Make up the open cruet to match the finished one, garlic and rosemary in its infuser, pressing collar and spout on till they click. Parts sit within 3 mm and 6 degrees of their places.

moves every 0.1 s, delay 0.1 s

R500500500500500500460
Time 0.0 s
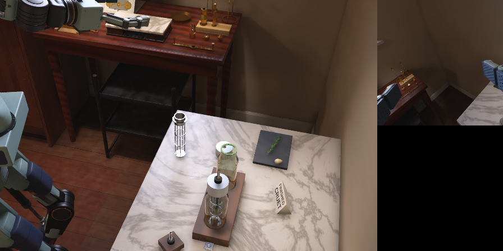C541 R463632525575528561561507421138e326591493

R501503499500500500460
R503508497499501501460
R508517494498503503460
R512527491497505504460e513497500
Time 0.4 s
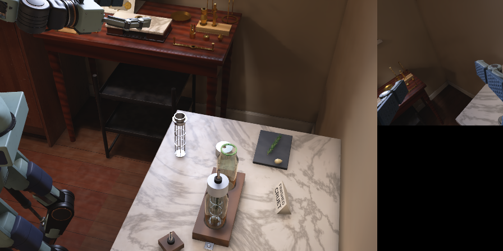C541 R464635524575529559560507421114e327591493

R516535488496507506460e517496498
R519541485495508507472e522496497
R520545484494508507500e527495499
R520545484494508507500e529495502
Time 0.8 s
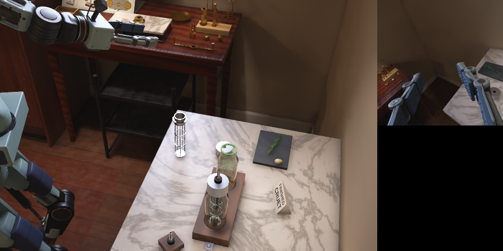C541 R471651518577540550551507414064e334589492

R519545484494509507500e532495511
R520546484494509507500
R520544485494509507500
R520545484494509508500
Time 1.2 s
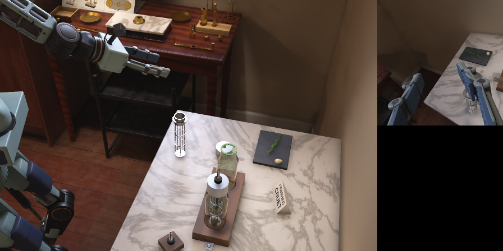C541 R480673510578553534538504408064e354587498

R518542485494508507500
R516538486495507506500
R512528490496506504500
R508517493497504502500
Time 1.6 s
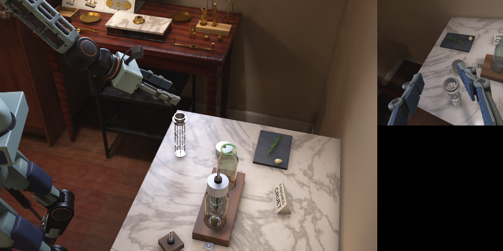C541 R486688505575562524529501404064e367588504

R504509496499502501500
R501503498500501501500
hold
hold
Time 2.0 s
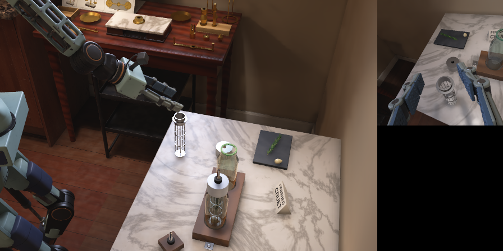C541 R488692503575563521526500403064e372589506

R500501501
R502504501
R504509502
R507516503
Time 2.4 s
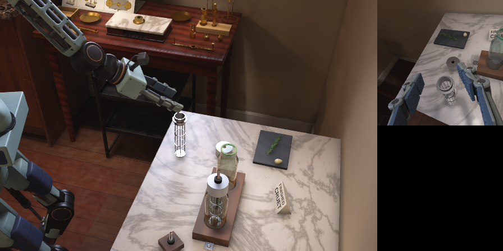C541 R489693504575563520526500403064e374590507

R509522503500500499500
R508523502
R504522501
R501517500
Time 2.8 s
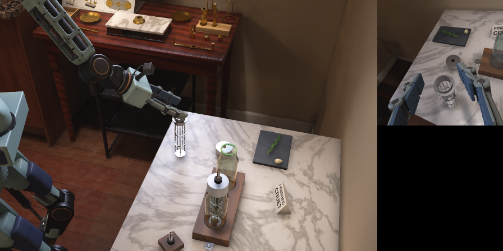C541 R492702505575563521526500404064e382592510

R500511500499500500500
R499506500
hold
R500500500
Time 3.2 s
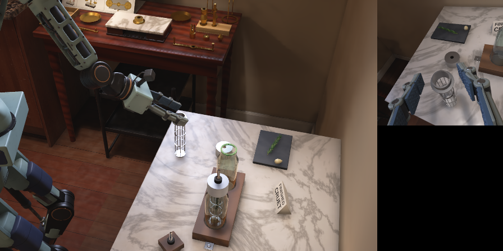C541 R492706505575563520526499403064e387595513

R500500500500500500465
hold
hold
hold
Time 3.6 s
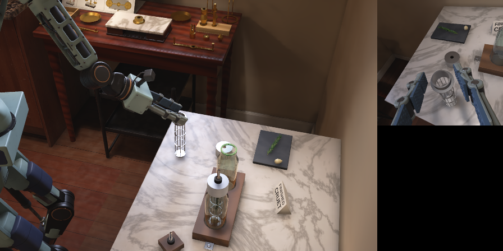C541 R491706505575563520526499403039e387595513

hold
hold
hold
R500500500500500500494
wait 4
R500495500
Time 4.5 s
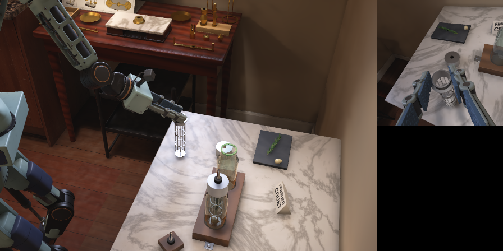C541 R491706505575563520526499403034e387595513

R501488500
R502477498
R505467494501501500500
R511460487501503500500
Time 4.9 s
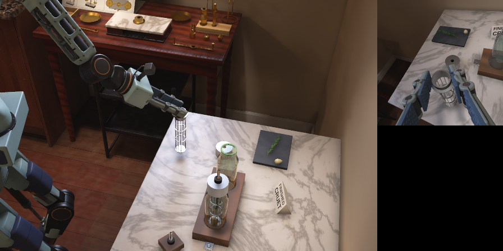C541 R493697504575563520525500403034e380592509

R515457483500504500500
R518456481500504500500
R518456481500504499500
R519458479500505499500
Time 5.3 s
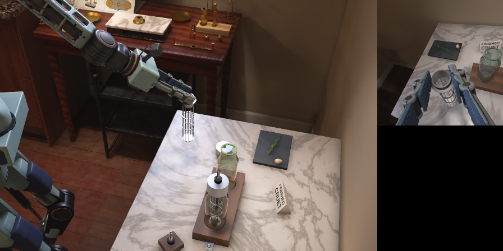C541 R499680497576563516521500402034e374590506

R520460478500505500500
R524464475500505500500e511504507
R526470472500505500500
R529475469500505499500
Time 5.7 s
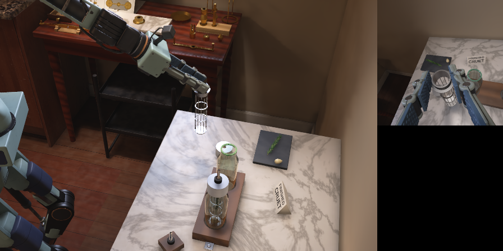C541 R508664486577563511514500401034e375590507

R531480465500505499500
R530488468500504499500
R527493472499504499500
R518497481499503499500
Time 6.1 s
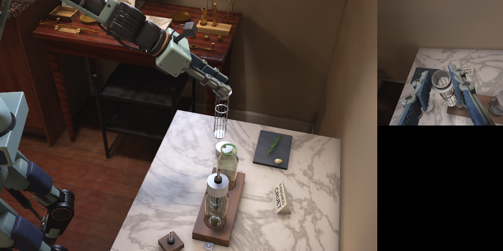C541 R521657471577563506507500400034e388595508

R511499488
R505499495
hold
R499499500500501500500
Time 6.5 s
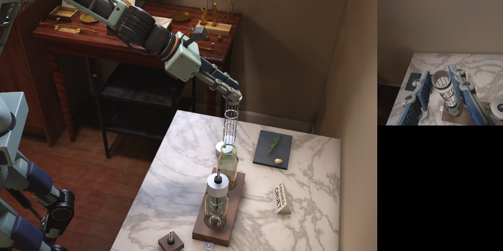C541 R525656467578563504505499400034e395598507

hold
R500500500
R501502500
R501509501
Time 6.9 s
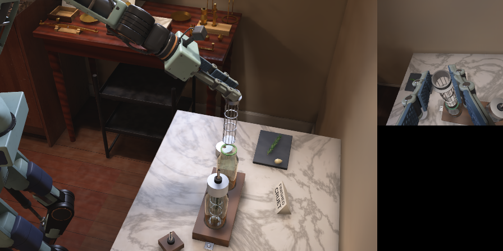C541 R525656467577563503505499400034e395598507

R501515501
R501516500
R500513500
R500513500
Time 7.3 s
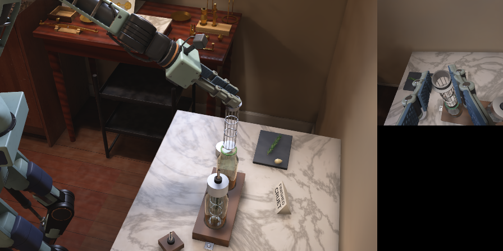C541 R525662467578563503505499400034e396599507

R500517500
R500525500
R500531500
R500537500
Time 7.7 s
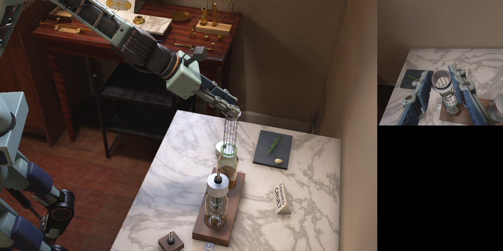C541 R525673467578563503505499400034e398600506

R500542499
R499543500
R499541500e515510497
R499534500
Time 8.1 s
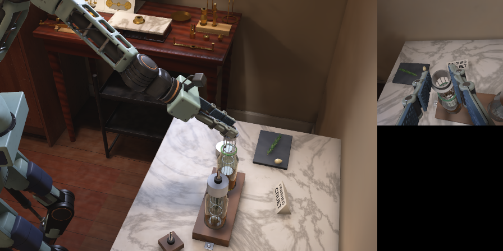C541 R525691467578563503504500400034e404604503

R500529500
R500519500
R499513500499500500520
R500506500
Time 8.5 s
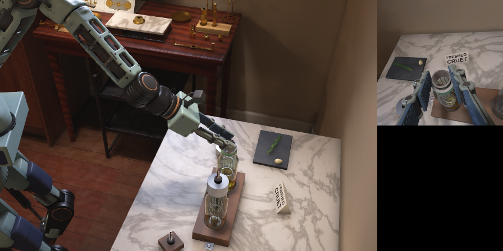C541 R525701467577563503504499400037e408607502

hold
R500500500
R500499500
R500495500
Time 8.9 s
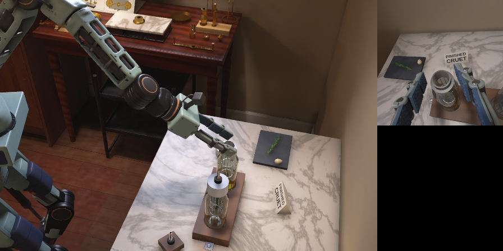C541 R525701467577563503504499400054e408607502

R500490500
R499482500
R499477500
R500480500
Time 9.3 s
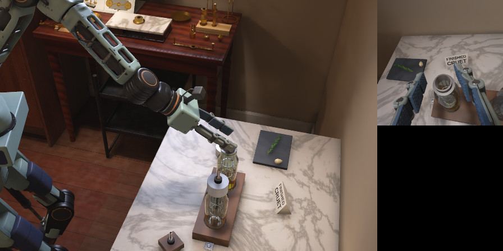C541 R525695467578563503505499400054e406606502

R500488500
R501494500
hold
hold
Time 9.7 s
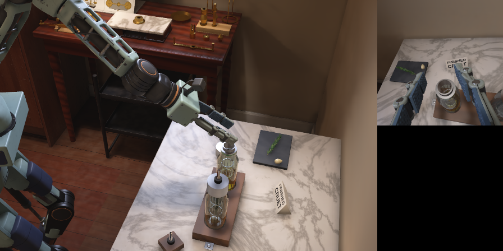C541 R525690467577563503504499400054e404604503

hold
hold
hold
hold
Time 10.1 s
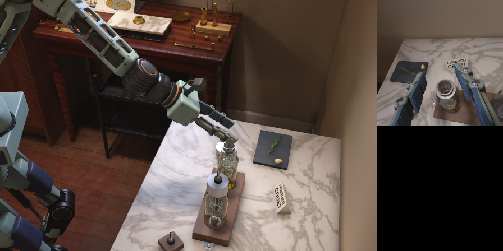C541 R525690467578563503505499400054e404604503

hold
hold
hold
hold
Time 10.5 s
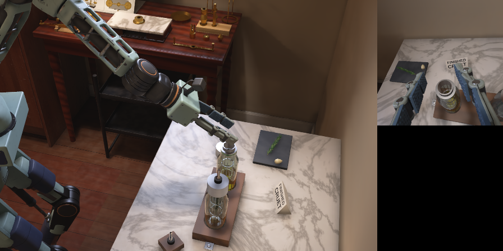C541 R525690467578563503504499400054e404604503

hold
B507503500
B520507500
B533513500
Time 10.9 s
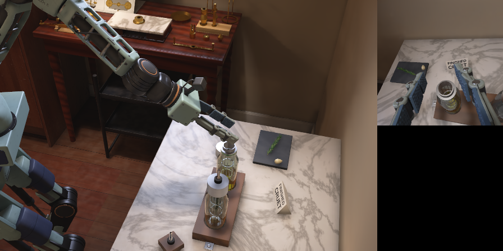C541 R526690467578563503504499400054e405604503

B544517500
B551520500
B555521500
B556521500
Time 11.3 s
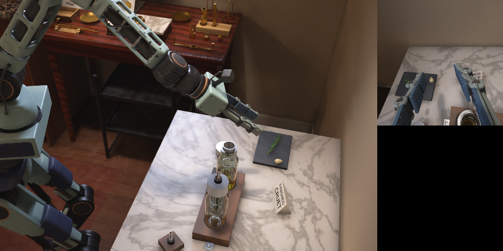C541 R549690478578563503504499400054e428604514

B550519500
B544517500
R499500500 B532512500
B520507500
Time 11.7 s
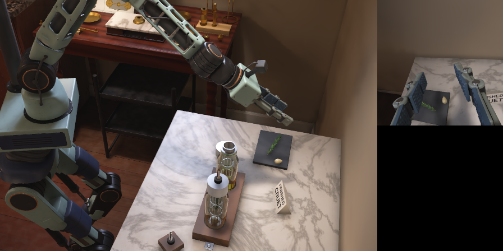C541 R567691487577563502504498400054e443604522

R499499499501500500500
hold
hold
hold
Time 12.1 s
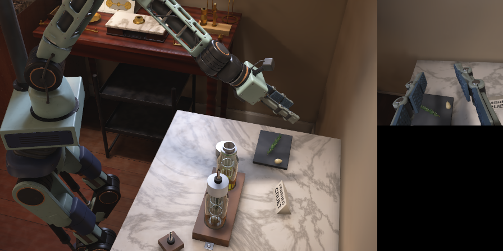C541 R569690487577563503504499400054e448604524

R500501501
hold
hold
hold
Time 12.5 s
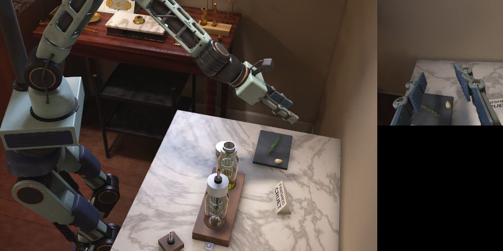C541 R569691488577563503504499400054e448604524

R499506501500501500486
R498514502500502501500
R497527504500505501500
R496539506501507501500
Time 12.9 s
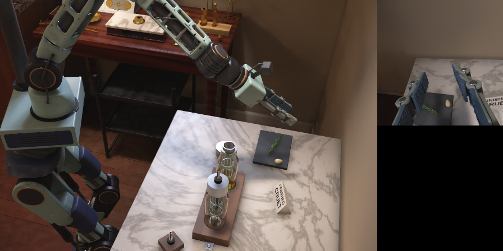C541 R569695488577564501502499400043e449604524

R495548507501508502500
R494551507500509502500e521520522
R494550508500509502500e522524529
R495543507500508502500e520524528
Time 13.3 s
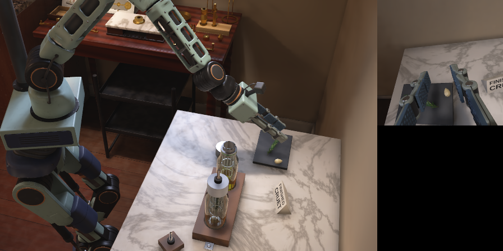C541 R566718492575566491488500401040e458613532

R496532504500506502500e515519521
R498519503500503501500e509513514
R499508502
hold
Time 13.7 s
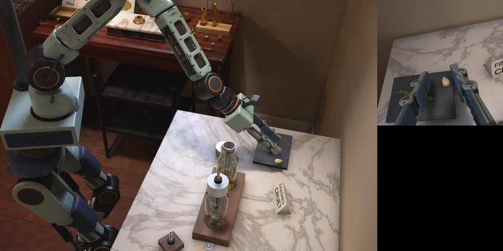C541 R565728493573567487483500401040e462618538

hold
R503503499
R505509499
R508516498
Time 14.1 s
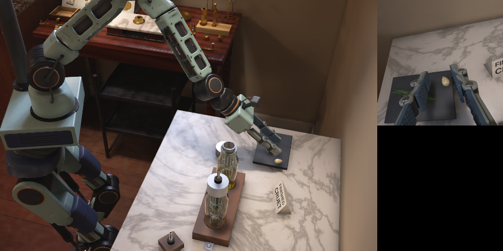C541 R566729493573567487483500402040e463619538

R510521497
R508523497
R504521499
R502516500
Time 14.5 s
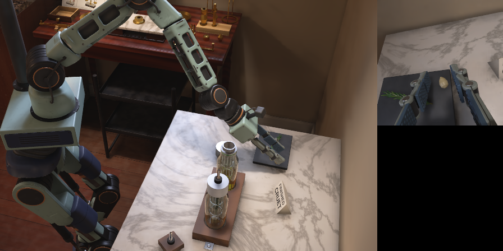C541 R569738492573568487483500402040e469627538

R501512500
hold
hold
hold
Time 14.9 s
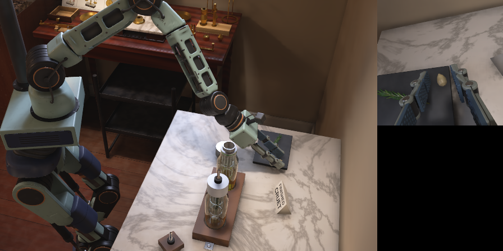C541 R569742492573567487483500402040e471631540

R500501500500501500475
hold
hold
hold
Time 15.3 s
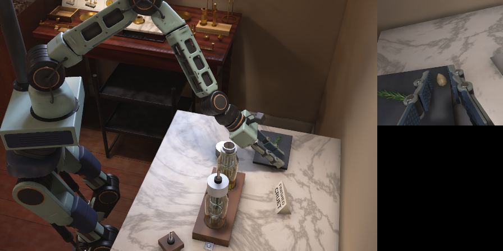C541 R569742492573567487482500402024e471632540

hold
hold
hold
hold
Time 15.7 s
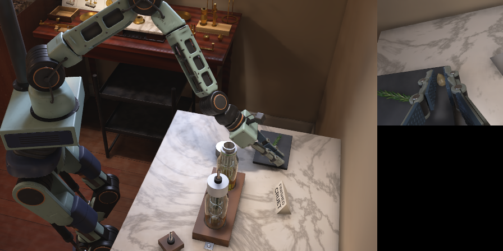C541 R569742492573567487482500402016e471632540

R500495500
R499488500
R495477498
R491468494
